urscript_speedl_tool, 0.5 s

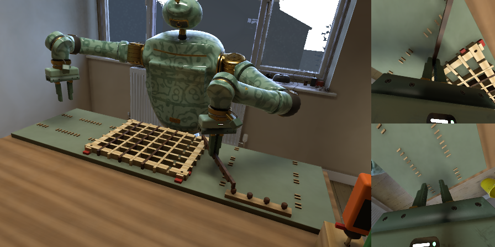R -467 326 946, 0 100 0, -67 0 -74, 30. L 120 377 674, 0 100 0, -98 0 -22, 7. Base. Camera 1231, 3 39 92, 100 -8 0

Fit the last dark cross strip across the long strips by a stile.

speedl(in_tool([0.000, 0.000, 0.000, 0.00, 0.00, 0.00]), a=5) # right
rq_move(186) # right
speedl(in_tool([-0.118, 0.076, 0.000, 0.00, 0.00, 0.69]), a=5) # left
rq_move(255) # left
set_base([0.000, 0.000, 0.000])
